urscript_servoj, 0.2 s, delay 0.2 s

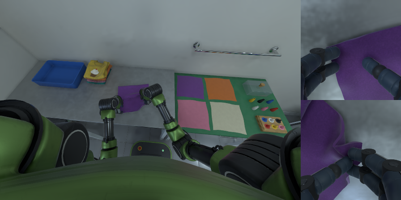R joints -35 7 108 13 -77 162, 459 72 61, 0 0 -100, -58 -81 0, 0, tips 0 -6 143, 12 5 147, -12 0 144. L joints 11 -19 128 10 -70 166, 397 265 26, 0 0 -100, 100 -5 0, 29, tips 0 24 145, 12 -23 146, -12 -23 146. Torso joints 598. Base. Head 5 62. Camera 96 7 784, 47 4 -88, 9 -100 0
servoj([-0.6088, 0.1282, 1.8842, 0.2228, -1.3510, 2.8289]) # right
rq_move(255) # right
set_thumb([0.000, -0.006, 0.143]) # right
set_index([0.012, 0.005, 0.147]) # right
set_middle([-0.012, 0.000, 0.144]) # right
servoj([0.1929, -0.3294, 2.2366, 0.1685, -1.2273, 2.8971]) # left
rq_move(196) # left
set_thumb([0.000, 0.024, 0.145]) # left
set_index([0.012, -0.023, 0.146]) # left
set_middle([-0.012, -0.023, 0.146]) # left
set_torso([0.598])
set_base([0.000, 0.000, 0.0000])
set_head([0.0888, 1.0828])

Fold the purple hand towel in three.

servoj([-0.6087, 0.1287, 1.8834, 0.2229, -1.3509, 2.8286]) # right
set_thumb([0.000, 0.005, 0.137]) # right
set_index([0.012, -0.008, 0.141]) # right
set_middle([-0.012, -0.008, 0.141]) # right
servoj([0.1802, -0.3347, 2.2124, 0.1345, -1.1918, 2.9422]) # left
rq_move(195) # left
